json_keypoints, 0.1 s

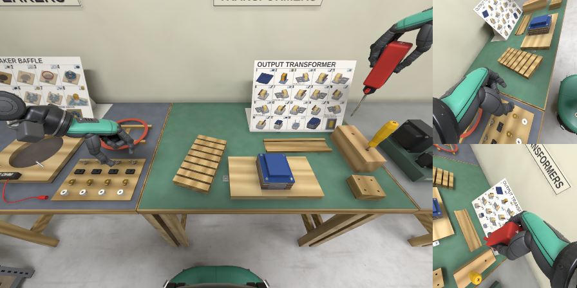R 567 -456 345, 0 -3 -100, 81 58 -2, 36, tips 14 22 124, 20 72 126, 3 74 125, -12 66 122, -28 67 109. L 402 264 165, -12 -12 -99, -71 70 1, 26, tips 15 -18 125, 15 -75 126, 6 -43 74, -10 -40 66, -22 -39 60. Base. Head 0 42. Camera 122 -1 514, 68 0 -73, 0 -100 0
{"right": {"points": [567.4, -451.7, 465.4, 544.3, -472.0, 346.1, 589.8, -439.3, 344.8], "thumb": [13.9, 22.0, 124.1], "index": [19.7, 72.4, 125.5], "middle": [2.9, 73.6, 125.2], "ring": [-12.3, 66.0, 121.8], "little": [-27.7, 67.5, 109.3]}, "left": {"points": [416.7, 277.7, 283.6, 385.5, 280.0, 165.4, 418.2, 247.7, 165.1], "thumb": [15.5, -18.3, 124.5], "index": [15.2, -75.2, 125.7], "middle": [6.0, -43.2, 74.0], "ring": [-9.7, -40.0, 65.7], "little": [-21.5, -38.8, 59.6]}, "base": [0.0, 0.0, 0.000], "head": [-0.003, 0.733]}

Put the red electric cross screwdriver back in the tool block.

{"right": {"points": [572.3, -478.8, 447.0, 553.8, -491.8, 327.4, 590.7, -473.7, 326.7], "thumb": [15.7, 54.0, 113.2], "index": [19.5, 52.2, 120.4], "middle": [3.0, 61.0, 120.9], "ring": [-12.2, 66.0, 121.8], "little": [-27.6, 67.3, 109.3]}, "left": {"points": [416.3, 278.0, 283.7, 385.2, 280.2, 165.6, 417.7, 248.0, 165.3], "thumb": [15.4, -18.5, 124.5], "index": [15.1, -74.9, 125.7], "middle": [5.8, -43.0, 73.9], "little": [-21.4, -38.8, 59.6]}, "base": [0.0, -0.2, 0.000]}
